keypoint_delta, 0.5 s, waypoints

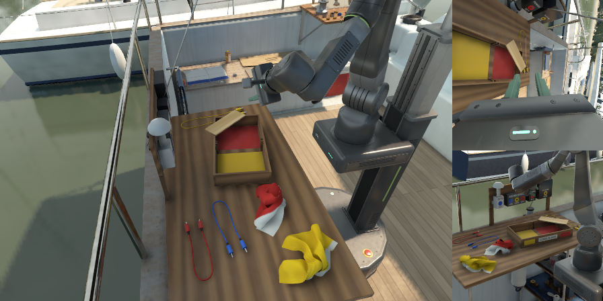R 55 448 784, -41 61 68, -21 -79 58, 32. Base. Camera 765, -4 66 75, 100 5 0

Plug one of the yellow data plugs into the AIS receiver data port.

R435529556533509502584521514 B500500500
